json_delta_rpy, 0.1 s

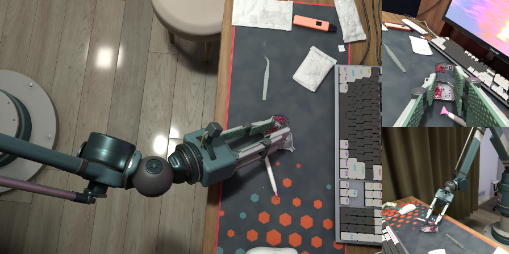R 766 751 50, 25 91 -32, 90 -10 42, 36. Camera 775 505 914, -15 12 -98, 61 79 0

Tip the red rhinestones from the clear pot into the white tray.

{"arm": {"position": {"x": 0.7, "y": -0.7, "z": -1.1}, "rotation": {"roll": 2.4, "pitch": 1.5, "yaw": 0.2}, "grip": 0.21}}
